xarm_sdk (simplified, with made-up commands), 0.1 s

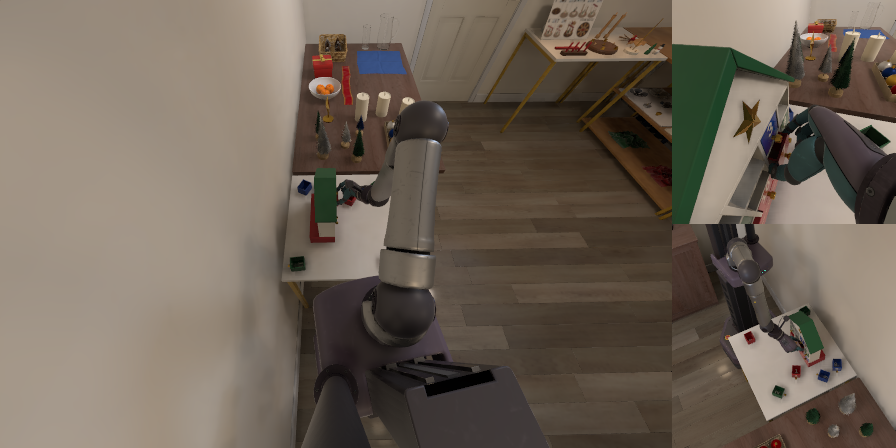R 583 25 149, 10 61 -78, 99 -16 0, 32, tips 15 13 124, 15 76 126, 7 45 62, -10 43 55, -22 42 51. Base. Camera 8 141 935, 49 -9 -87, -19 -98 0
arm.set_servo_cartesian([582.6, 25.3, 148.7, 179.8, -38.4, 80.7])
arm.set_gripper_position(285)
arm.move_thumb(14.8, 13.4, 124.3)
arm.move_index(15.0, 76.2, 125.9)
arm.move_middle(6.7, 44.9, 62.5)
arm.move_ring(-10.0, 43.2, 55.4)
arm.move_little(-22.1, 41.6, 50.7)
base.move(0.0, 0.0, 0.0)

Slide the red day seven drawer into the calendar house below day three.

arm.set_servo_cartesian([580.7, 21.0, 148.0, 179.8, -38.4, 80.7])
arm.set_gripper_position(388)
arm.move_thumb(14.8, 3.4, 124.3)
arm.move_index(16.0, 88.2, 125.9)
arm.move_middle(6.7, 43.9, 65.5)
arm.move_ring(-10.0, 42.2, 57.4)
arm.move_little(-22.1, 40.6, 51.7)
base.move(-0.1, 0.0, 0.0)
